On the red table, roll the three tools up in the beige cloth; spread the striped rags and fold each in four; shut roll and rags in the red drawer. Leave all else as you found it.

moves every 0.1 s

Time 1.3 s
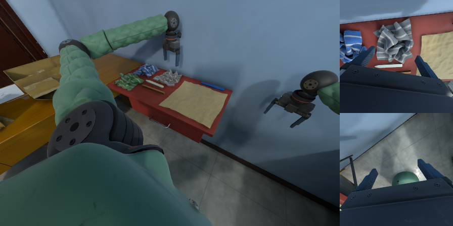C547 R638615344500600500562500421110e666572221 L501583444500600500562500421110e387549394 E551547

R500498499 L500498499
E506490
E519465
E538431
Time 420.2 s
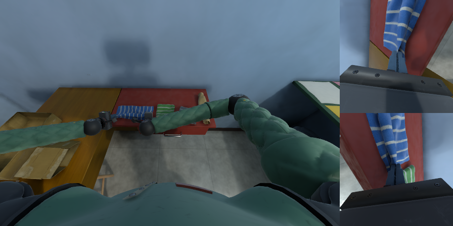C551 R464663374491559580501419559002e591612351 L402663375512559580499581441002e306571264 E500552

hold
R502498500501500500500
R501498500
hold
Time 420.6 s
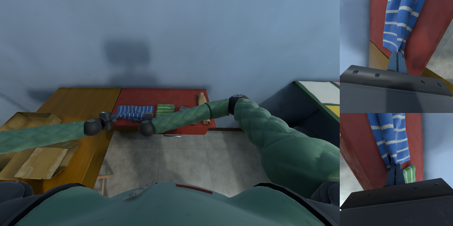C551 R464663374491558581501419559002e591612351 L402663375512559580499581441002e306572264 E500552

hold
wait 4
R501498497 L501498497
R501498495500500500513 L501498496501500500513
R501497495 L500497495
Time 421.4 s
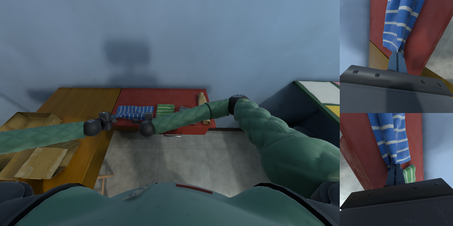C551 R464663373491558581501419559002e591613351 L402663375512559580499581441002e306571264 E500552

R501496496 L500496496
R501496498
L501497499
hold
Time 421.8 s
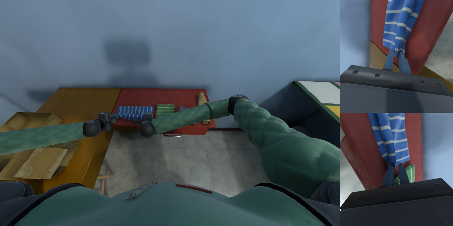C551 R464662372491558581501419559015e591613351 L401662374512558580499581441015e306571263 E500552

hold
hold
hold
hold
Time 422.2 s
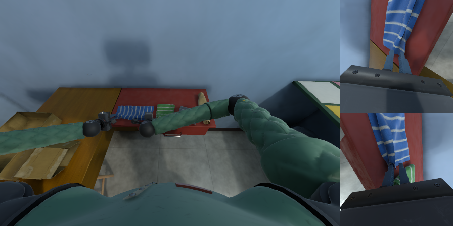C551 R464662372491558581501419559015e591612351 L401662374512558580499581441015e306571263 E500552

R500496495 L501496495
R500494491 L501494491
R500492486 L501492485499500500500
R500490482499501500500 L501491482
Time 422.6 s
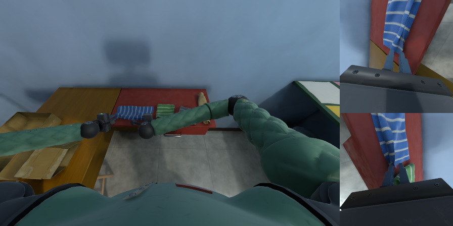C551 R464660368491559581501419559015e591613351 L401660370512559580499580441015e305569261 E500552

R499489480498501500500e494502501 L501489480498500501500
R500489481496500500500e495499502 L500488481497500501500
R500485486493500500500 L500485487494500501500
R500482492492501500500 L501483493491499501500
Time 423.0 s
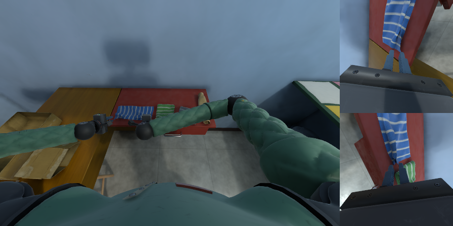C551 R463655362492564576502424565015e589613352 L401655364511564576498577436015e304565256 E500552

R499484496493501500500 L502484497492499500500
R500488498495501499500 L502487498495499500500
R500493499497500499500 L501493498497500501500
R500496499499500500500
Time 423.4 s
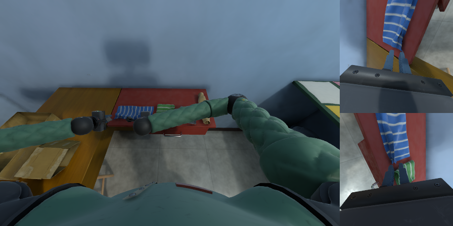C551 R463651361493569572502428570015e588612352 L401652363510570571498572430015e304562255 E500552

L501498499500500500500
hold
hold
R501499501499500500500 L501498502499500501500
R501498504497501499500 L501498506497500501500
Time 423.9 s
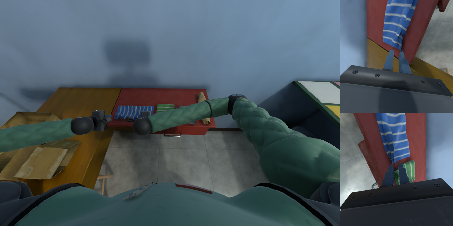C551 R463651362493570571502428570015e589612352 L401651363510570571498571430015e304563256 E500552

R500498508495501498500 L501498510496499501500
R500498510494502498500 L501498513495498502500
R500498511494502498500 L501497515494498503500
R500498510494502498500 L500498515493498502500e504503522
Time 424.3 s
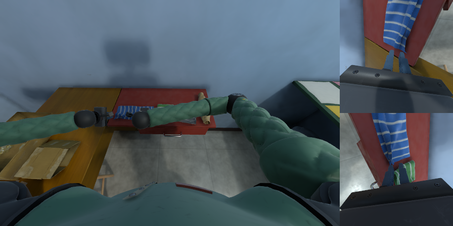C551 R463651366497575566502434575015e588611353 L402651369507575566498566425015e305565261 E500552

R500498511493502498500 L501499514493498502500e505504523
R500499511493501499500 L500498514494498503500
R501500512493501498500 L501499514493498503500
R501500511493502498500 L500499515492498502500
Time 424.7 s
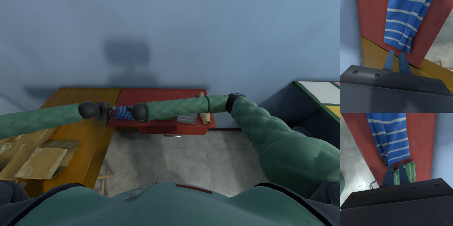C551 R462652371500582558502442582015e587611353 L401652375502581558498558419015e307567269 E500552

R500501511493501499500e497497503 L501501514492499501500
R500502512492500500500 L501502514492500501500
R500503513492500501500 L502503513492500500500
R500504512492500501500 L501503513492500500500
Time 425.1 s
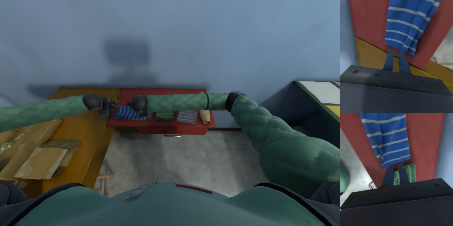C551 R462653376501588548502452587015e587609353 L402653381501588548498548412015e309568276 E500552

R500506511491500500500 L501505512491500500500
R500508509490500500500 L501508510490500500500
R500511505490500500500 L501511507490500500500
R501514501490500500500 L500514502491500501500
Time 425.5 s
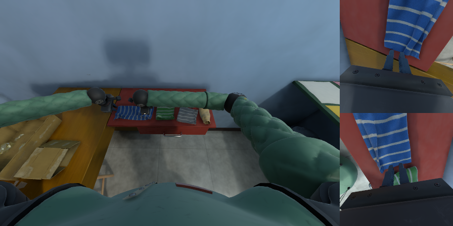C551 R462657380501593536502464593015e587611353 L402657385501594535498535407015e312570284 E500552

R500515499491500501500 L500514499492500501500
R501514497492500501500 L501514496492500500500
R501510491494500500500 L501509491493500500500e504503509
R501504487495500500500 L501504484494500500500e502500504
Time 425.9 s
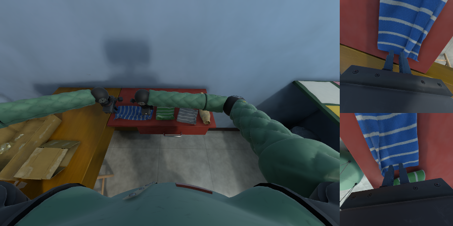C551 R462663379500597525503475597015e587614350 L402663384501597525498525403015e314572287 E500552

R500501484494500500500 L501500480494500500500e500497501
R501501484492500500500 L501501480492500500500e501499503
R501503485489500500500 L500503484489500500500e504503508
R501506489487500500500 L500506488487500501500
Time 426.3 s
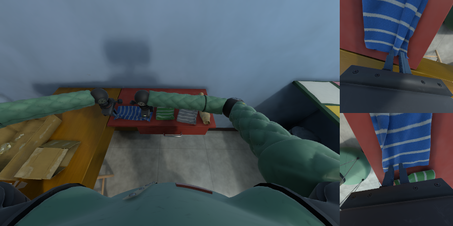C551 R462664373500599513503487599015e586617350 L401664377500599513498513401015e313571288 E500552

R500507494488500501500 L501507493488500501500
R500506497491500501500 L502506497491500500500
R501503499 L501503499495500500497
hold
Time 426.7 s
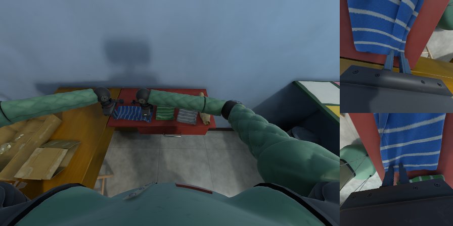C551 R461667371499600500503500600015e586620347 L401667375500600500498500400015e315573291 E500552

R501498498500500500500
hold
hold
hold
hold
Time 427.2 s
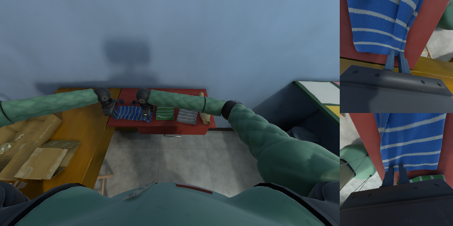C551 R461667371500600500503500600015e586620348 L401667375500600500498500400012e315573291 E500552

R500495499 L501495499
R500491499 L501490499500500500503
R501485499 L501485499
R501482499 L500481499
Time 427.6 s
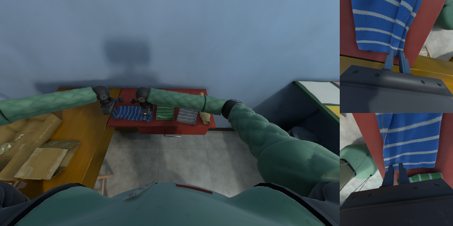C551 R461663371499600500503500600015e586619348 L401664375500600500498500400015e315572291 E500552

R501479500 L500479499
R501480500 L501480499
R501483499 L501484499
R501488499 L501488499
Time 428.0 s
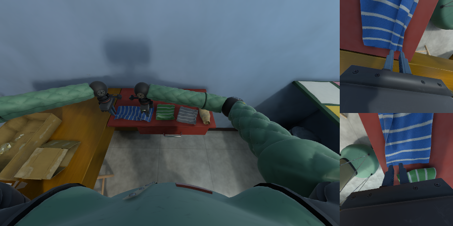C551 R461656371499600500503500600015e585616350 L401657375500600500498500400015e314570290 E500552

R501493499 L501493499
hold
hold
L501498503
L502498508
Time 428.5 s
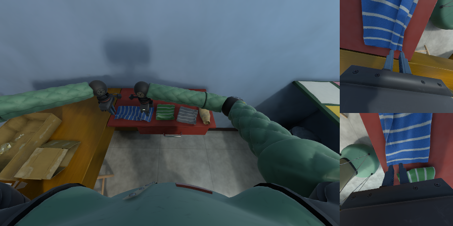C551 R462656371500600500503500600015e585615350 L401656375500600500498500400015e314570290 E500552

L504499513
L505501516499500500500
L505504517e510503521
L504506516e510503520
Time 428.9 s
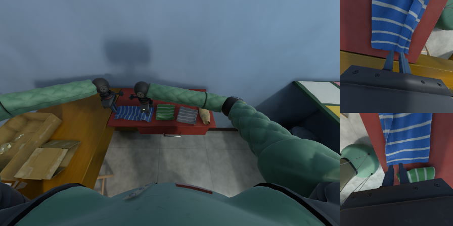C551 R462656371500600500503500600015e585615350 L403657382500600499498499400015e317571295 E500552

L503509513e509507516
Re496497502 L503512508499500500500
L501515505
L501516502
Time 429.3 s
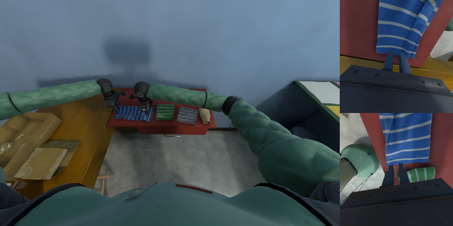C551 R461655371500600500503500600015e585615351 L404662386500600497498497400015e319573299 E500552

L501515500
L501509500
L500504499
hold
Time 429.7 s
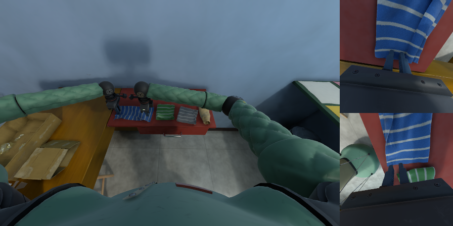C551 R461656371499600500503500600015e585615351 L404667387500600497498497400015e320575300 E500552

L501499499500500500497
L501498499500500500509
hold
hold
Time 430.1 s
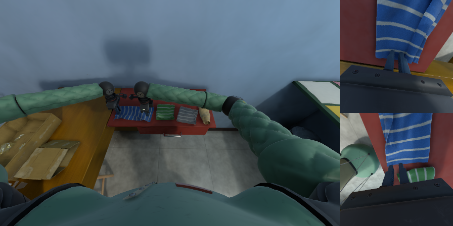C551 R461656371499600500503500600015e585615351 L403667387500600497498497400012e320575300 E500552

hold
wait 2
L501499499
L501501499
L501502499
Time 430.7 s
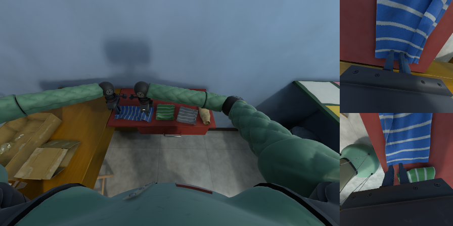C551 R461656371499600500503500600015e585615351 L404668387500600498498498400014e320575300 E500552

hold
hold
L501500499
L501500498500500500506
L501500497
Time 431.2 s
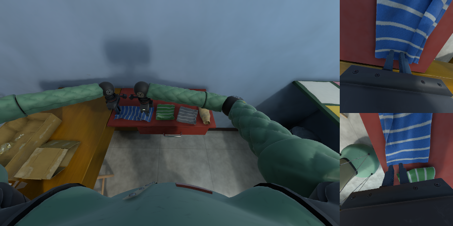C551 R461656371500600500503500600015e585615351 L404668386500600498498498400020e320575300 E500552

L501500496500500500511
L501500495
L501500494500500500507
L501500494
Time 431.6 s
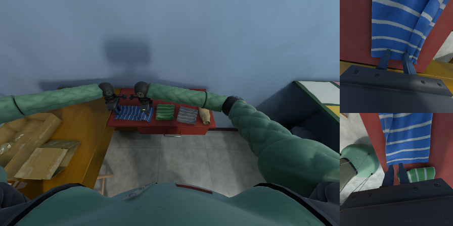C551 R461656371499600500503500600015e585615351 L403668385500600498498498400033e320575299 E500552

L500500494499500500507
L501500494
L501500495499500500507
L501500495
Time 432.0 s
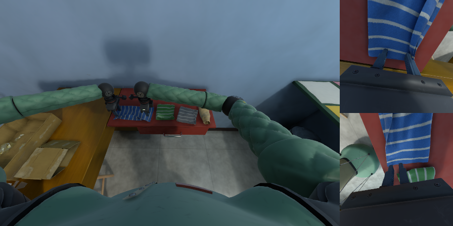C551 R461656371499600500503500600015e585615351 L403668384500600498498498400047e319575298 E500552

L501500494499500500507
L501500494
L501500494500500500507
L501500494
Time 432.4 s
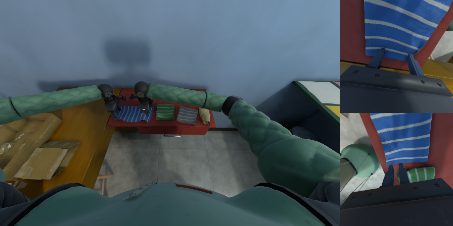C551 R461656371499600500503500600015e585615351 L403668382500600498497498400061e319574297 E500552

L500500494500500500506
L500500494501500500500
hold
L501501497501500501500
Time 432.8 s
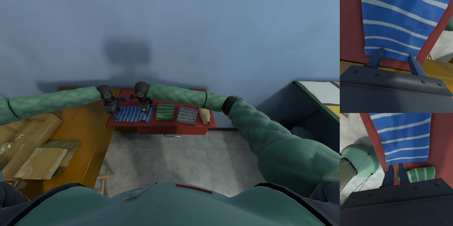C551 R461656371499600500503500600015e585615351 L403668380500600499497499400067e318574296 E500552

hold
hold
hold
L501496499
L501490499
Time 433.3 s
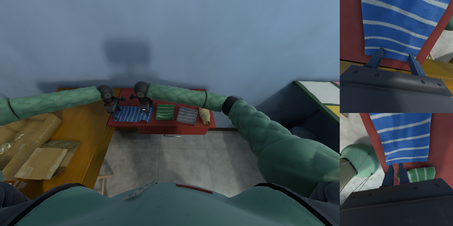C551 R461656371500600500503500600015e585615351 L403667380499600499497499400067e318574296 E500552

L501481499
L501476499
L501478499
L501484498
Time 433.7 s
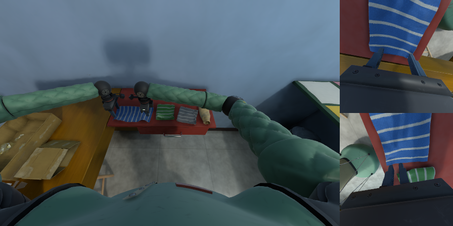C551 R461655371499600500503500600015e586615351 L403660380499600500497500400067e317572295 E500552

L501490499
hold
hold
hold
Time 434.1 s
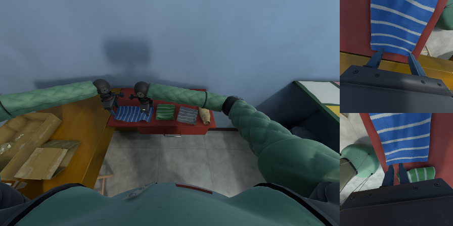C551 R461656371500600500503500600015e585615351 L403658380499600500497499400067e317571294 E500552

R500498502500496500500 L500498498501496500500
R499497505500492500503 L500498497501492499496
R497496509500487500500 L499497495501487499500
R495496511499484500503 L498497494501483499497
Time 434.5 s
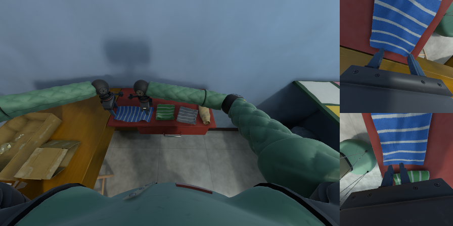C551 R460655374500600500489500599019e585613352 L403657379501600501511501401060e316571293 E500552

R492496512499482500500 L498498494501482500500
R491496512500482501500 L498498494501482500500
R489496512500482501500 L498497495501482499500
R488498511500482501504 L498497495501482499495
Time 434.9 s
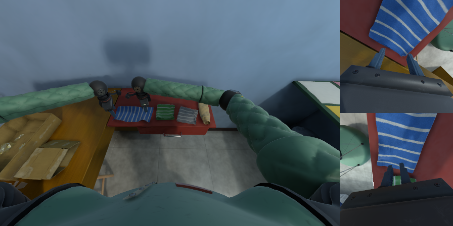C551 R456654380499600498463501593023e581608355 L402657377501600502537502407054e314571289 E500552

R486497511500482501500 L499498495501482499500e499498499
R485497511500482500500 L499498495502482500497
R484497510500482500500 L499497496502482500500
R482498509500481501504 L499498496501481499497
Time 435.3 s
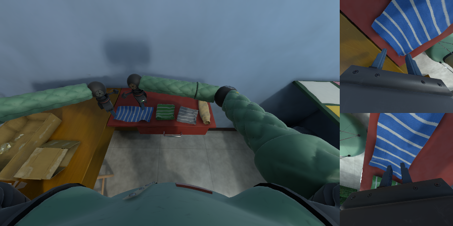C551 R449653384500600498440502580027e574604358 L401656375501600505560503420049e313570287 E500552

R482498510500481501500 L499499496501481499500
R481498509499482500500 L500498496501482499497
R480498508499482500500 L500498497501482499500
R479498508500482501504 L500498497501481499500
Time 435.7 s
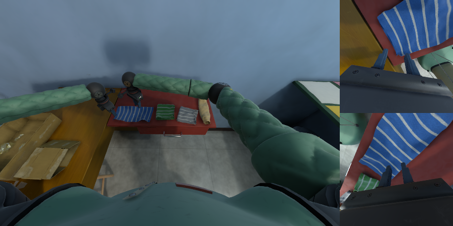C551 R441653389500600496421502561031e565600360 L400656375501600506579503439046e313570285 E500552

R478498508500482501500 L500499497501482499500
R475499507499482500500 L501499498501482499497
R471500507498482500500 L501499498500483498500
R467501507498483500504 L502499498500483497500
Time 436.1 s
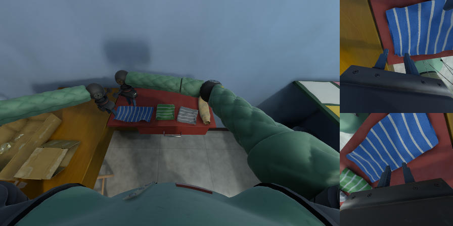C551 R430654392501600494408503539035e554597362 L400657374502600507592501461043e312571284 E500552

R466502507499484500500e455492498 L502500498500484497500
R465503505499485500500e452491497 L502500498500485497500
R466503505499486500500 L502500498500486497500
R467504504499487499503 L501500498500487498497
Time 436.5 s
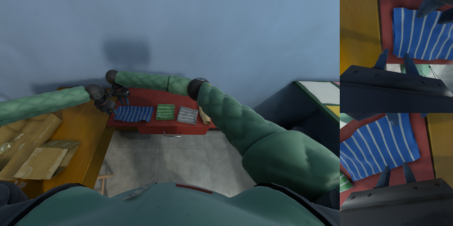C551 R416656395503600492402505519038e537593361 L401657373505600508598497482043e312571283 E500552

R466503504499487500500 L501500498500487498500
R467503503499488500500 L501501499501488498500e501500502
R473502502500490500500 L502500499501490498500
R481501501500493500500 L502499499500493499500
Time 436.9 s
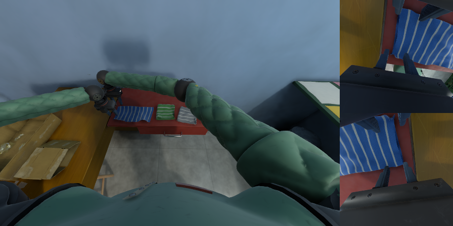C551 R403658397505599491400506503038e520592358 L401658373506599509600494498040e312571282 E500552

R491500500 L501499499
L501499499500499500500
R501498499 L501498499
hold
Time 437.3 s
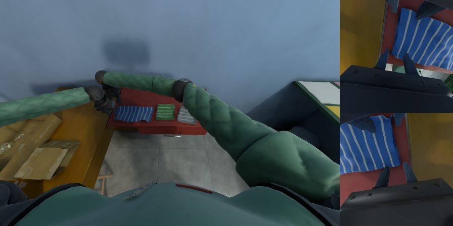C551 R401658397505599491400505501038e517591356 L401658373506599509600494500040e312571282 E500552

hold
hold
R501501499 L501502499
R501504499 L501505499
R501509499 L502509499
